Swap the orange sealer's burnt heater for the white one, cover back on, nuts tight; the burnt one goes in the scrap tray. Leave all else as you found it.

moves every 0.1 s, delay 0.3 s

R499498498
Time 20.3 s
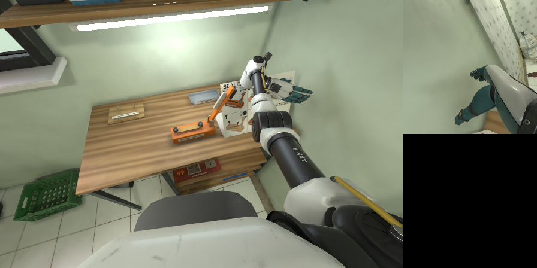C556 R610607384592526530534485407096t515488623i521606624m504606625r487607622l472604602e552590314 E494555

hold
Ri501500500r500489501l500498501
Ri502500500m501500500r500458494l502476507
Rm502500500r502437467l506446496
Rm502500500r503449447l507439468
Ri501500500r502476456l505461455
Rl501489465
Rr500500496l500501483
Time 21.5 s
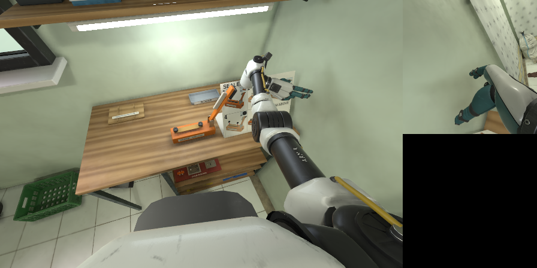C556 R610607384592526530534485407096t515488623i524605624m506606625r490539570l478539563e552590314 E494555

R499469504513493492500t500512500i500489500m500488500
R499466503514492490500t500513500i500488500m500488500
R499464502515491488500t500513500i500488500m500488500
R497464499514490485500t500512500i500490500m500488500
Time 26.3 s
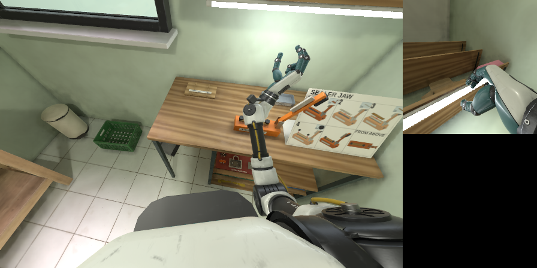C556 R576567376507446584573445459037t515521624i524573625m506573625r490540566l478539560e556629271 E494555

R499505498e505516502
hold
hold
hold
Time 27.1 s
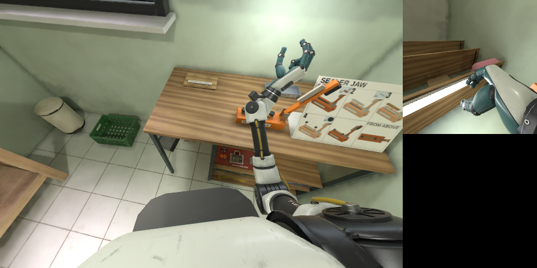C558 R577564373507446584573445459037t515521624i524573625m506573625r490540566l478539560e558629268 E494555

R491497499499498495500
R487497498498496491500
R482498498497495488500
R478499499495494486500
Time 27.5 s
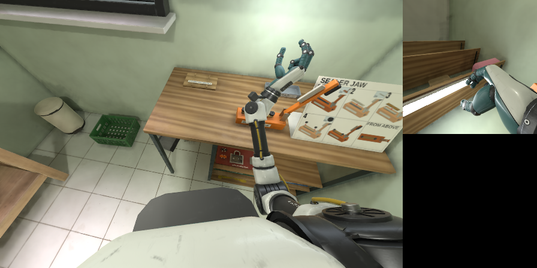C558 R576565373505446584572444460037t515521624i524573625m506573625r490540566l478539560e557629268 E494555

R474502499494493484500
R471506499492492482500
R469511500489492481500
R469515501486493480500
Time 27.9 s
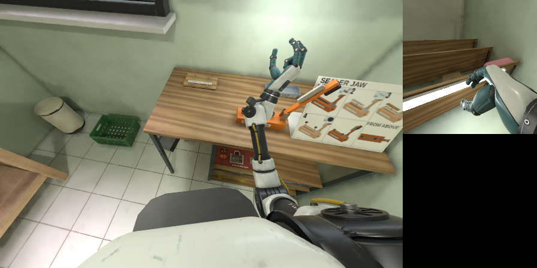C558 R568565374490452587564430468037t515521624i524573625m506573625r490540566l478539560e558630266 E494555

R470521501484493480500
R473528501482495480500
R477533500480497481500
R483536499478499482500
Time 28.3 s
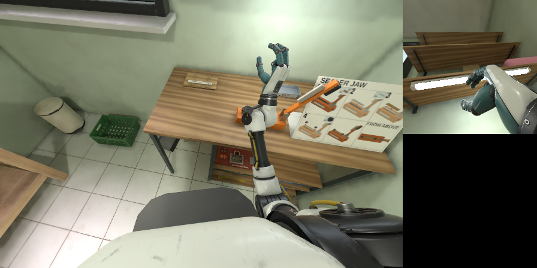C557 R555571374471472591545411488037t515521624i524573625m506573625r490540566l478539560e558632260 E494555

R490539498477502483500
R497539496477505484500
R503539494478507486500
R508536491479510488500
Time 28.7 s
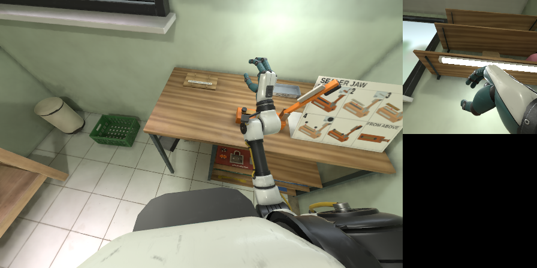C557 R546587375465508593521404516037t515521624i524573625m506573625r490540566l478539560e557633253 E494555

R512532489481511489500
R515528489483513491500
R517523488486513492500
R517518487488512493500
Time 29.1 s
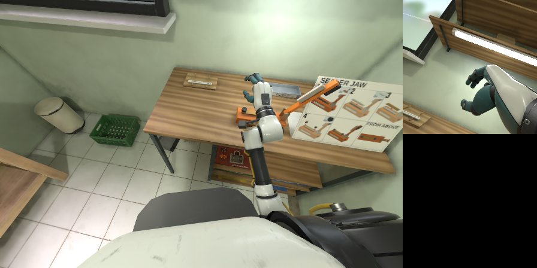C557 R549604372480542589507410544037t515521624i524573625m506573625r490540566l478539560e558634246 E494555

R516514488491511494500
R513510489493510495500
R510506492495508497500
R506503494497505498500
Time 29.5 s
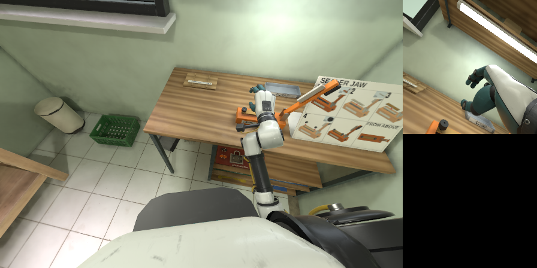C557 R557614367500559580506420559037t515521624i524573625m506573625r490540566l478539560e559634241 E494555

R502501497498503499500
hold
R499498500
hold
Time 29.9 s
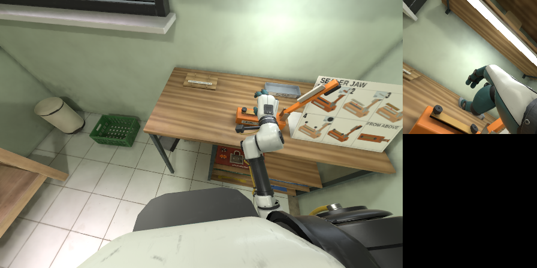C557 R562617364510564576509423563037t515521624i524573625m506573625r490540566l478539560e559634238 E494555

hold
hold
hold
R498498500
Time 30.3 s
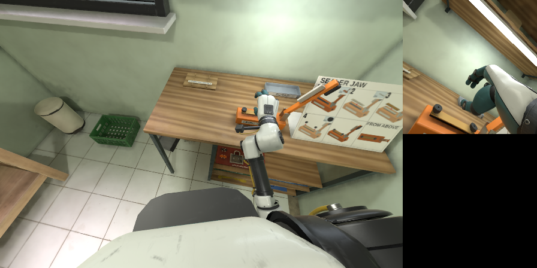C557 R562617363511565576510424564037t515521624i524573625m506573625r490540566l478539560e558634238 E494555

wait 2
R498498500
hold
E499499
E483494
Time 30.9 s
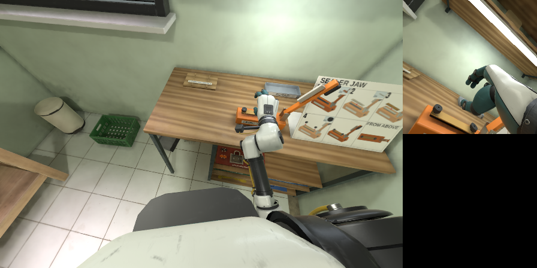C557 R562617363511565576510424564037t515521624i524573625m506573625r490540566l478539560e558634238 E494555

E455483
E424472
E405465
E407466
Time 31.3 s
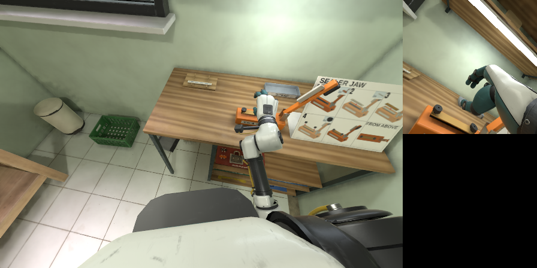C557 R560617364510565576509424564037t515521624i524573625m506573625r490540566l478539560e557634239 E493555

E431475
hold
hold
hold
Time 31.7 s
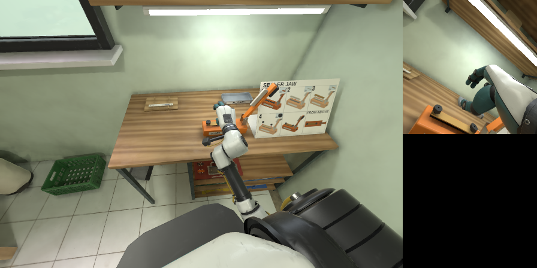C550 R513619375485565575488424563037t515521624i524573625m506573625r490540566l478539560e552637256 E474548

hold
hold
hold
R496503503489511505500
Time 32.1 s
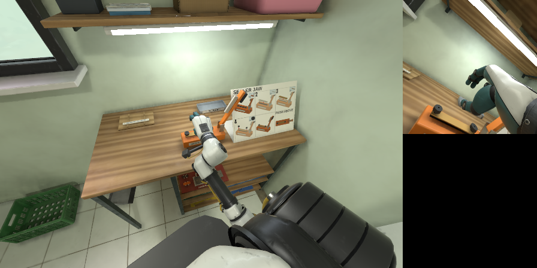C547 R493620375474565572479424561037t515521624i524573625m506573625r490540566l478539560e548638262 E466545

R493507507477521510500
R488508509471527513500
R489508507475524510500
R494504503486515506500
R499500500495506502500
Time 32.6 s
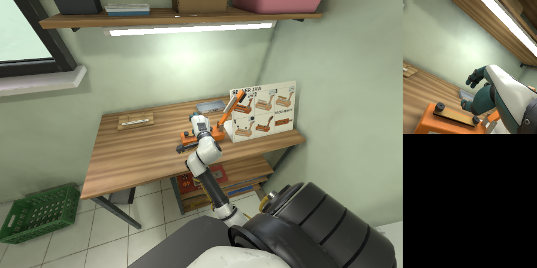C547 R492622376479573565494433574037t515521624i524573625m506573625r490540566l478539560e535639263 E466545

hold
hold
hold
hold
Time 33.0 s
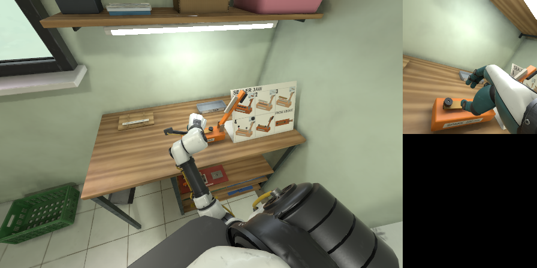C547 R491626378484585551518452586037t515521624i524573625m506573625r490540566l478539560e521637268 E466545

R494503505491503498500
R489509511481506496500
R483515517471509494500
R481519518466512492500
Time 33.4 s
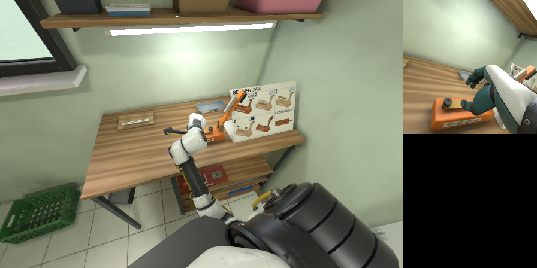C547 R490625378485585551518452586037t515521624i524573625m506573625r490540566l478539560e520637269 E466545

R484515515470520495500
R490510510479530498500
R495507503490538500500
R498505500497543500500
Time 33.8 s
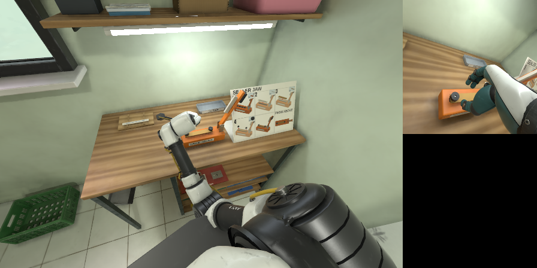C547 R485632382495598519526483595037t515521624i524573625m506573625r490540566l478539560e509629286 E466545

R499504499500545499500
R499503499500544499500
R500502499500529500500
R500500499
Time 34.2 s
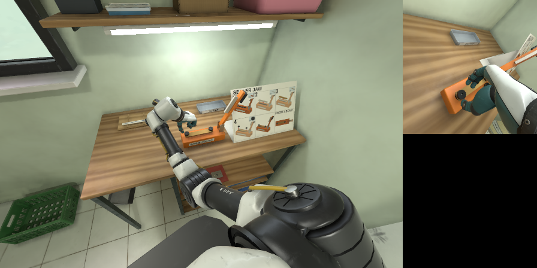C547 R483637384499600500569501573037t515521624i524573625m506573625r490540566l478539560e499617299 E466545

hold
R500498498500500500500
hold
hold
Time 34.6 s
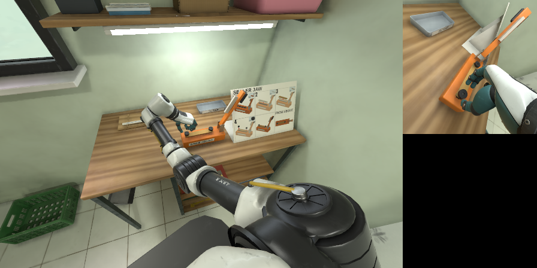C547 R483638384500600500593500537037t515521624i524573625m506573625r490540566l478539560e495609305 E466545

R499502499500510500500
R500505499500521500500
R500508499500525500500
R501509499501522500500
